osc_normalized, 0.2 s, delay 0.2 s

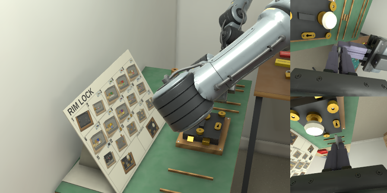R 237 -66 150, 0 71 -71, -100 0 0, 5. L 237 -35 169, 0 -71 -71, 4 -71 71, 10. Base. Camera 124 1078 826, 27 -81 -52, -95 -31 -2

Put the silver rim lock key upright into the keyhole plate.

[0.000, 0.000, 0.000, 0.000, 0.000, 0.000, 0.58, 0.000, 0.000, 0.000, 0.000, 0.000, 0.000, 1.00, 0.000, 0.000, 0.000]
